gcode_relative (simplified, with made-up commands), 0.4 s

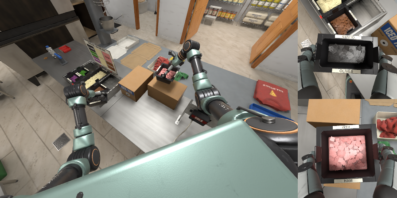R 668 -361 1170, 35 33 -88, 68 -73 0, 126, tips 0 -83 140, 12 80 142, -12 81 141. L 642 221 1102, 52 0 -86, -1 -100 0, 126, tips 0 83 140, 12 -81 142, -12 -82 141. Base. Camera 123 -27 1689, 52 -17 -83, -31 -95 0

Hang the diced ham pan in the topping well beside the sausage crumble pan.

T1 G91 G1 X-0.2 Y0.2 Z-0.1
T2 G91 G1 X-0.1 Y0.1 Z0.0
M100 (base) 15.8 53.2 -2.8
